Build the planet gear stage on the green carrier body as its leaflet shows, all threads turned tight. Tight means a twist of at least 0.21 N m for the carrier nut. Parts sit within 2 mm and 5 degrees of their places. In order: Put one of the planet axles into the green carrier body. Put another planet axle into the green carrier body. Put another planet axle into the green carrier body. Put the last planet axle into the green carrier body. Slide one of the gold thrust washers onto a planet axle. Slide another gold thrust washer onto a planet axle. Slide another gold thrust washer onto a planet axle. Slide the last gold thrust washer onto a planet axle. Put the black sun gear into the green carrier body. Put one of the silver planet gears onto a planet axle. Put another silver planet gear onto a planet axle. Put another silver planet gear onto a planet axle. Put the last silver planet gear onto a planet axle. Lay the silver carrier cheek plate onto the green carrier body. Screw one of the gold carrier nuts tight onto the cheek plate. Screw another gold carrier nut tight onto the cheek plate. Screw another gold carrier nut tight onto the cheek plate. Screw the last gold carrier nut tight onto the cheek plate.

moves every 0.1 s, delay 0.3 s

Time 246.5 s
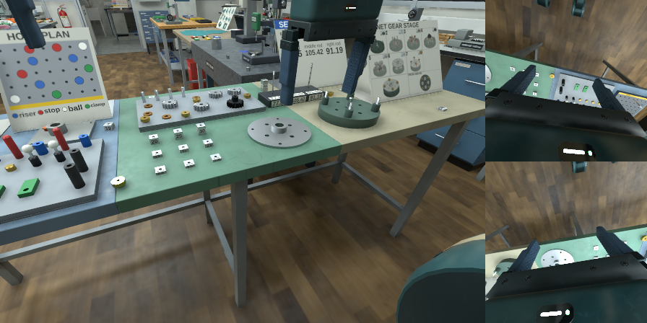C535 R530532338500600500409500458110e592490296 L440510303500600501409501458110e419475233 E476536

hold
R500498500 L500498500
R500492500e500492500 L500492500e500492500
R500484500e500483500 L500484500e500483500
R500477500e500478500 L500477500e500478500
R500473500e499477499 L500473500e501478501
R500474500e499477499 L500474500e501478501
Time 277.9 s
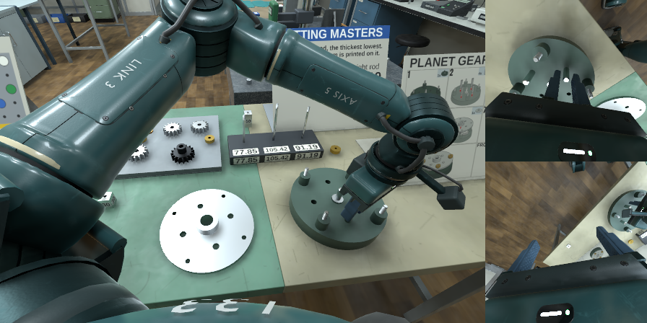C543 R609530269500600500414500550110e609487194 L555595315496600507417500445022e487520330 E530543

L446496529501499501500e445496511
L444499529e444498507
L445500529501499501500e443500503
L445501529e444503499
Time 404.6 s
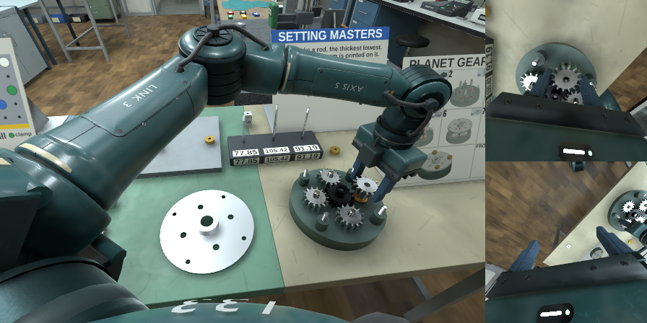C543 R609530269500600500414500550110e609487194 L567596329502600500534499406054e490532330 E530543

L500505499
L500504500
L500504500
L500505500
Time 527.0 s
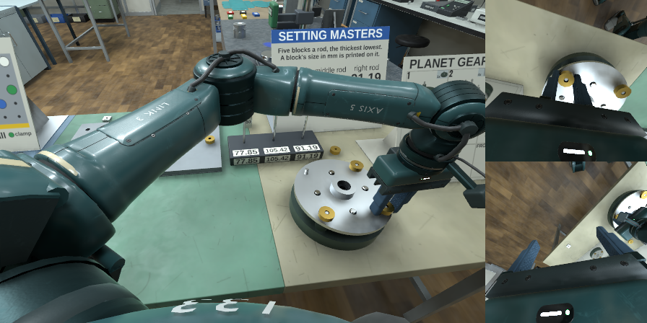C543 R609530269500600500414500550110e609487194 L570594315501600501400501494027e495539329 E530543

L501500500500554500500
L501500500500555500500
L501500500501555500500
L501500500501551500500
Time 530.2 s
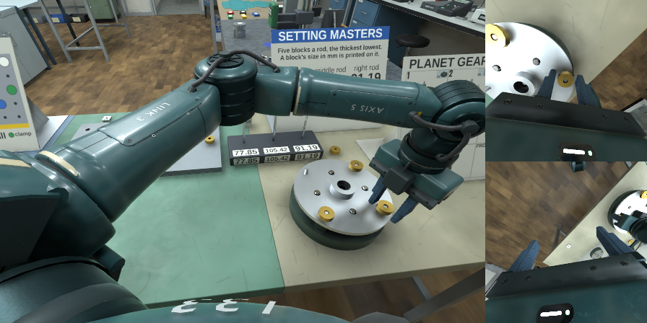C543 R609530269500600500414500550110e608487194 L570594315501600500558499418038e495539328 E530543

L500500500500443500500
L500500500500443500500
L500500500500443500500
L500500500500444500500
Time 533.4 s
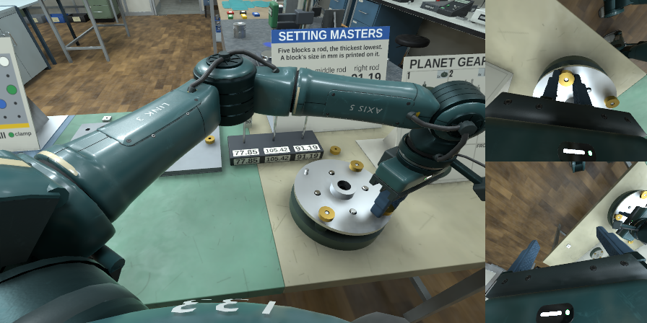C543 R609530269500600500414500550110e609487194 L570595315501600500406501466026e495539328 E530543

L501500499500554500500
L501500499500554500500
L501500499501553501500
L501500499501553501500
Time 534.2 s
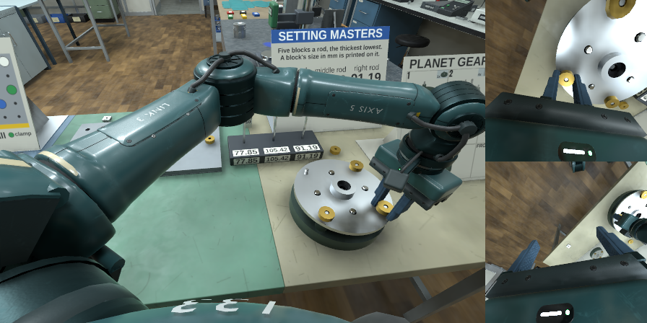C543 R609530269500600500414500550110e609487194 L570595315501600500467501594026e495540328 E530543

hold
hold
L500500500501500500511
hold
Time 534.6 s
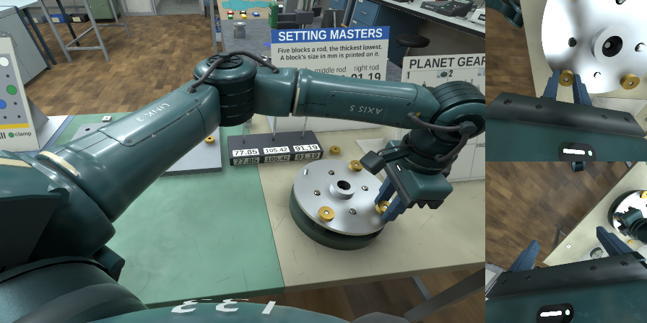C543 R609530269500600500414500550110e609487194 L570595315501600500504500600026e495540328 E530543

hold
hold
L500500500500496500500
L500500500500478500500
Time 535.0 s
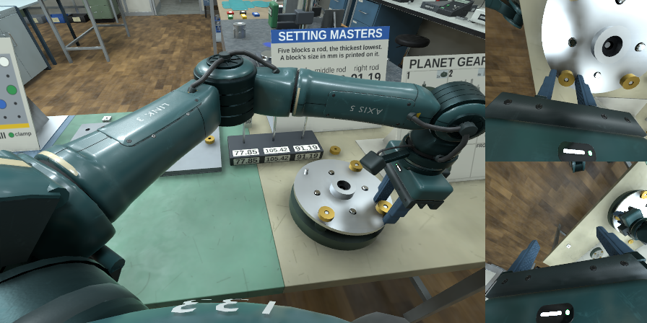C543 R609530269500600500414500550110e609487194 L570595315501600500504500600037e495540328 E530543

L500500500500459500500
L500500500500449500500
L500500500500447499500
L500500500500447499500
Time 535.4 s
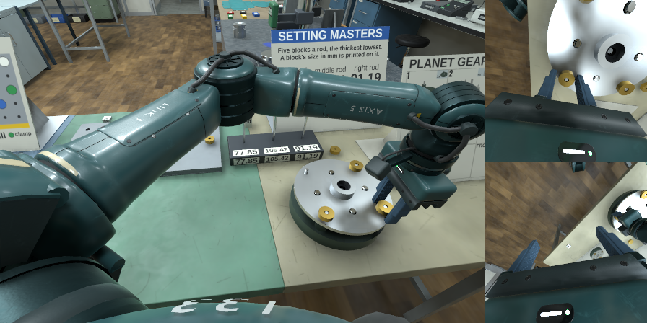C543 R609530269500600500414500550110e609487194 L570595315501600501483500599037e495540328 E530543

L500500500499446499500
L500500500499446500500
L500500500500447500500
L500500500500447500500
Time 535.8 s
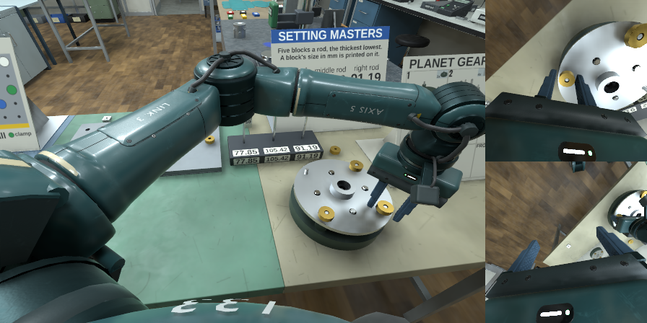C543 R609530269500600500414500550110e609487194 L570595315501600501419501558037e495539328 E530543

L500500500500447499500
L500500500500447499500
L500500500500446500500
L500500500500446500500
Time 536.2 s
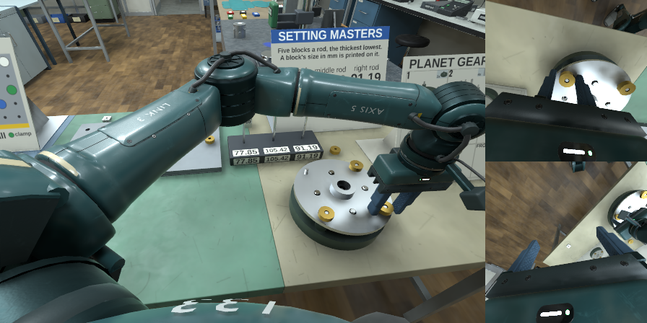C543 R609530269500600500414500550110e609487194 L570595315501600500401501484037e495539328 E530543

L500500500500447499500
L500500500500447499500
L500500500500447499500
L500500500500447500500
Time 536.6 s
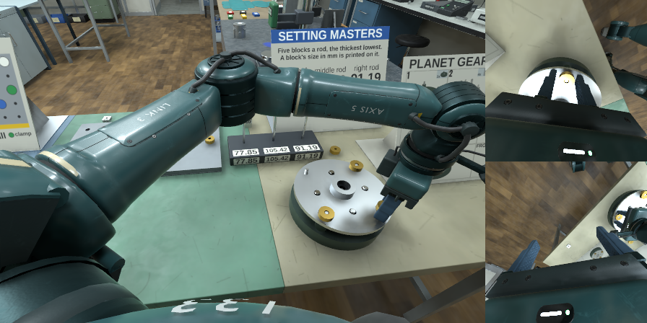C543 R609530269500600500414500550110e608487194 L570595315501600500442501418037e495539328 E530543

L500500500500446500500
L500500500500446500500
L500500500500450499500
L500500500500469499500
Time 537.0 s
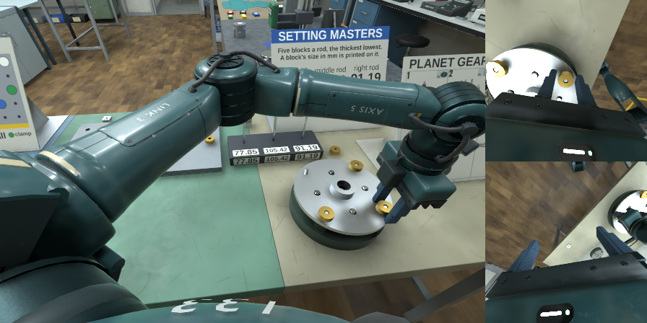C543 R609530269500600500414500550110e608487194 L570595315501600501516500401037e495539328 E530543

L500500500500488500500
hold
L500500500500500500481
hold
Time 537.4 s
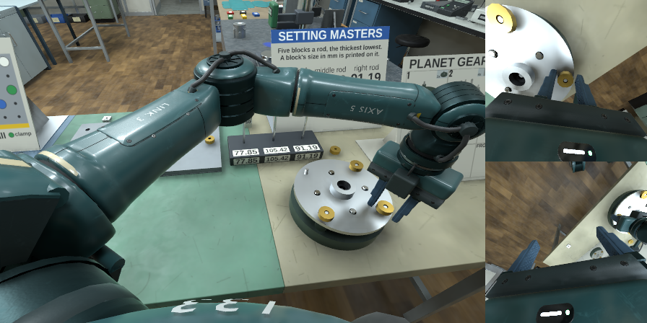C543 R609530269500600500414500550110e609487194 L570595315501600501567499426037e495539328 E530543

hold
hold
L501500499500504500500
L501500499500522500500
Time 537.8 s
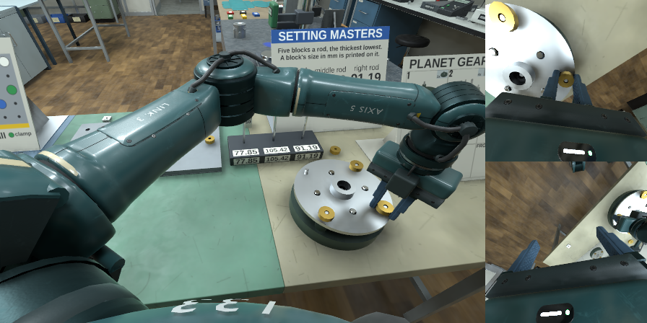C543 R609530269500600500414500550110e609487194 L570595315501600501568500427026e495539328 E530543

L501500499500542500500
L500500499500552500500
L500500500500554501500
L500500500500553501500
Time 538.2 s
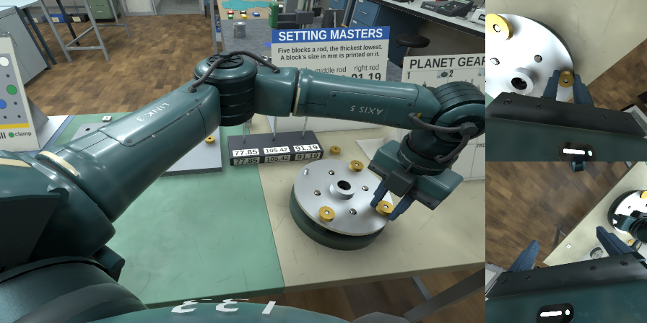C543 R609530269500600500414500550110e609487194 L570595315501600501551500414026e495539328 E530543

L500500500500553501500
L500500500500553501500
L500500500500553501500
L501500501501553501500
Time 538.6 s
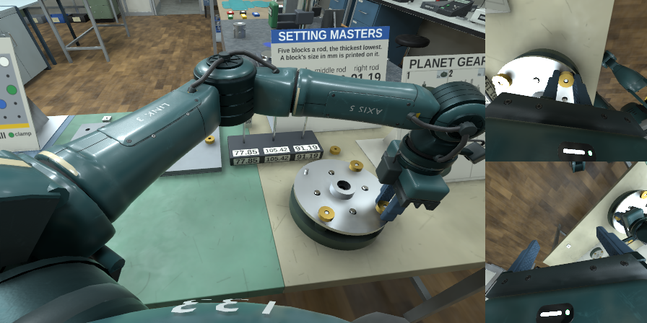C543 R609530269500600500414500550110e609487194 L570595315502600500476500403026e495540328 E530543

L501501501501554500500
L501501501500553500500
L501501501500553500500
L501501501500553500500
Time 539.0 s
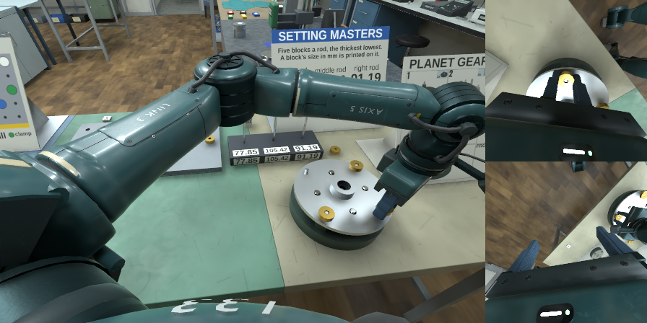C543 R609530269500600500414500550110e609487194 L570595315501600500414501449026e495540328 E530543

L501501501500554500500
L502501501501553500500
L502501501501553501500
L502501501501554501500
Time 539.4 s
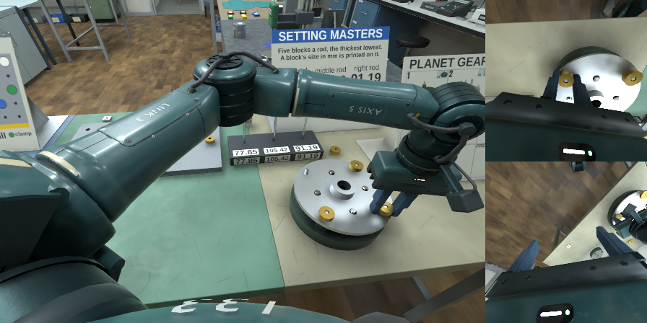C543 R609530269500600500414500550110e609487194 L570595315501600500403501524026e495540329 E530543

L501500500500493500500
hold
hold
hold
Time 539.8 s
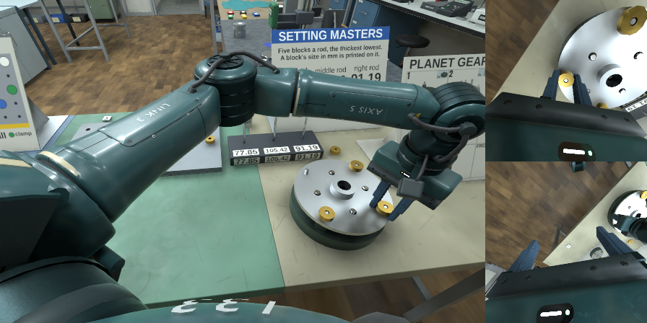C543 R609530269500600500414500550110e609487194 L570595315501600500440500580027e495540328 E530543

hold
L500500499500509500500
L500500499500517500500
L500500499500514500500
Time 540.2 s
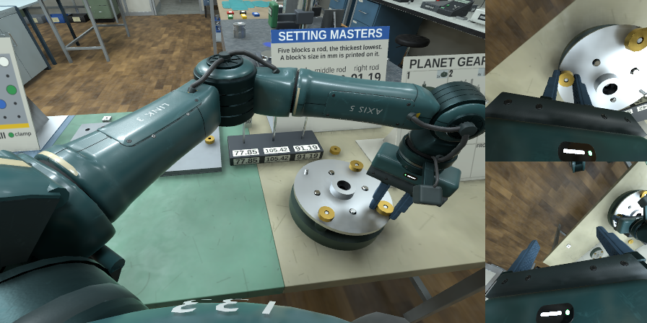C543 R609530269500600500414500550110e609486194 L570595315501600500422501562026e495540328 E530543

hold
hold
L500500499500503500512
hold
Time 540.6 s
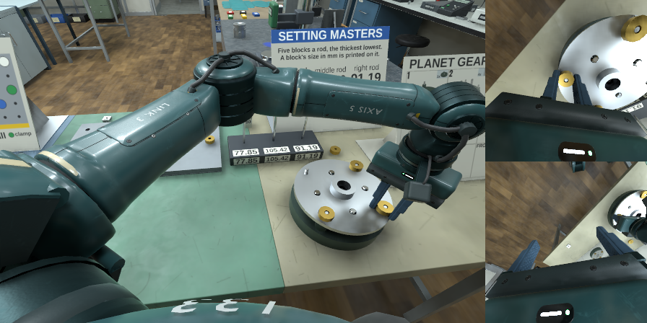C543 R609530269500600500414500550110e609487194 L570595315501600500431501573026e495540328 E530543

hold
hold
L500499501
L500492501
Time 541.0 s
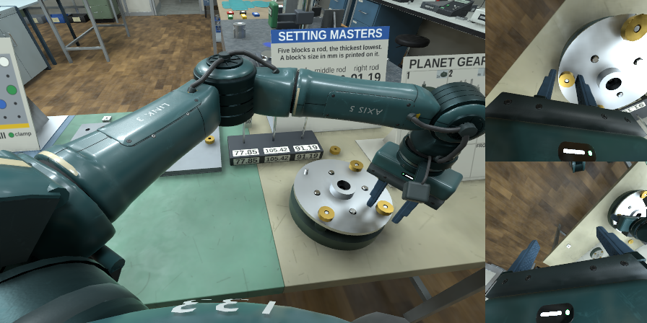C543 R609530269500600500414500550110e608487194 L570595314501600500433501574038e495540329 E530543

L497485501500498500500
L485481506500490500500
L471482513500480500500
L459488519499467500500
L451495521499456500500
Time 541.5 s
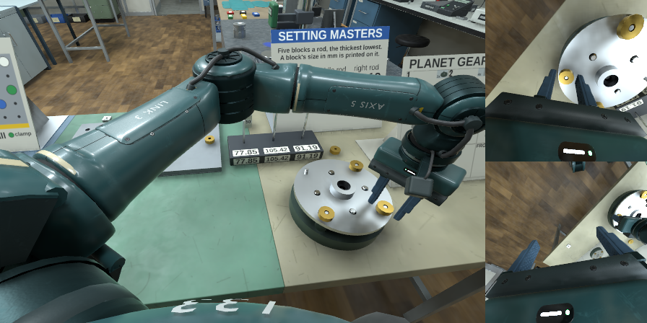C543 R609530269500600500414500550110e608487194 L569592315501600500433501574038e494538329 E530543

L446499523499452500500
L443500524500452500504
L441500525500452501500
L442500525499452501500
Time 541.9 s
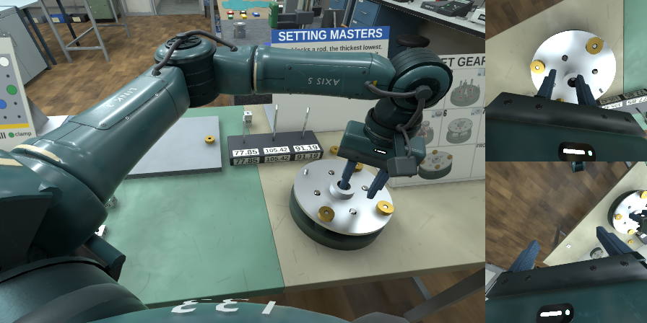C543 R609530269500600500414500550110e609487194 L553587322501600500407501537038e478536336 E530543

L443501525499451501500
L443501525499450501500
L445500526499449501500
L449500527500449500500e452498487
